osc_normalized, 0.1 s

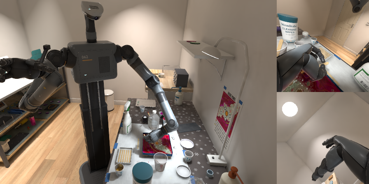R 561 -311 738, 95 32 7, 29 -92 26, 96, tips 17 -13 122, 29 106 123, 6 107 125, -18 107 121. L 339 253 94, -68 -38 -62, -49 87 0, 0, tips 17 -34 108, 24 -53 111, 6 -44 68, -13 -41 61. Base. Camera 1122 -243 881, -80 44 -42, 47 88 2

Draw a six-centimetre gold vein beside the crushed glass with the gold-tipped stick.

[0.000, 0.000, 0.000, 0.000, 0.000, 0.000, -1.00, 0.000, 0.000, 0.000, 0.000, 0.000, 0.000, 0.000, 0.000, 0.000, 0.000, 0.000, 0.000, -0.023, 0.004, 0.002, -0.012, 0.015, -0.030, 1.00, 0.000, 0.000, 0.000, 0.000, 0.000, 0.000, 0.000, 0.000, 0.000, 0.000, 0.000, 0.000, 0.000, 0.000, 0.000]
